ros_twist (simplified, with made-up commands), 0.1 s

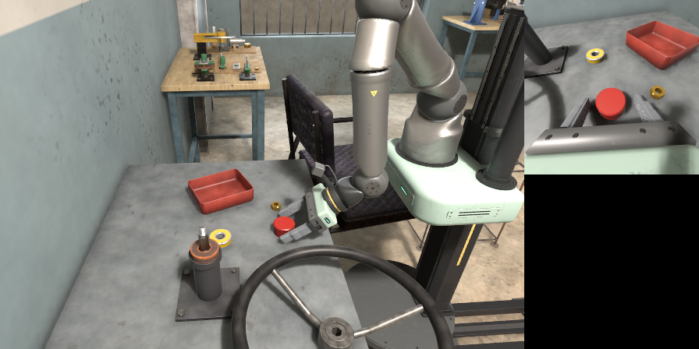R 458 191 18, 81 -7 -59, -9 -100 0, 80. Base. Camera 566 852 589, -6 -84 -54, -100 8 0

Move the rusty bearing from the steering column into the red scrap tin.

twist: {linear: {x: 0.000, y: 0.000, z: 0.080}, angular: {x: 0.00, y: 0.00, z: 0.00}}
gripper: {position: 0.080}
cmd_vel: {linear: {x: 0.000, y: 0.000}, angular: {z: 0.00}}
